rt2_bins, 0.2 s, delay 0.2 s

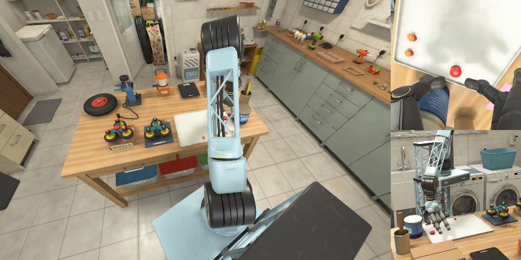R 552 -488 943, 0 0 -100, 100 1 0, 39, tips 0 -33 158, 30 125 157, 0 29 160, -30 121 161. Camera 4 159 1710, 54 -36 -76, -56 -83 0

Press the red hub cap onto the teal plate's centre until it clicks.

0 128 128 128 128 128 128 193 128 129 128 128 128 128 128 128 128 128 128 128
